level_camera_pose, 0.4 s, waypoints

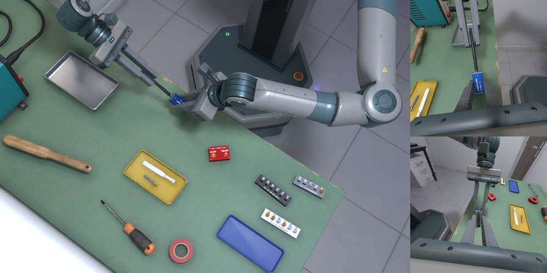R -91 1027 614, 72 62 -33, -42 1 -91, 16. L -4 1093 573, -56 79 26, 42 0 91, 27. Camera 1156, 6 92 39, 100 -6 0
R477757403572562467458501409016 L499773393444579526542500591027

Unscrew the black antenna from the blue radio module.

R477756404572562468432551448016 L499773393444579526542500591000
